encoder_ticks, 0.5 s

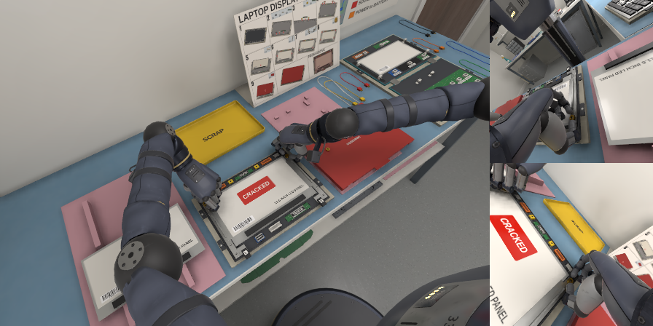R joints 67 52 -87 111 40 -51 51, 544 -163 3, 6 2 -100, 93 37 6, 5, tips 18 33 106, 18 61 108, 6 44 74, -10 40 66, -21 40 60. L joints 74 10 -81 38 105 -110 -132, 551 116 2, -6 -2 -100, 95 31 -6, 5, tips 18 -33 106, 18 -62 108, 6 -44 74, -10 -40 66, -21 -39 59. Torso joints 644. Base. Camera 216 185 634, 50 -30 -82, -57 -82 -5
2808,2642,1061,3308,2506,1466,2627,5,18,33,106,18,61,108,6,44,74,-10,40,66,-21,40,60,2888,2160,1131,2475,3237,800,552,5,18,-33,106,18,-62,108,6,-44,74,-10,-40,66,-21,-39,59,644,0,0,2048

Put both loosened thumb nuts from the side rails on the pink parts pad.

2811,2641,1058,3301,2520,1479,2605,0,18,33,106,19,55,108,6,44,74,-10,41,66,-22,40,59,2885,2168,1138,2485,3242,809,574,0,17,-33,107,18,-57,108,6,-44,73,-10,-40,66,-21,-39,59,644,0,0,2048
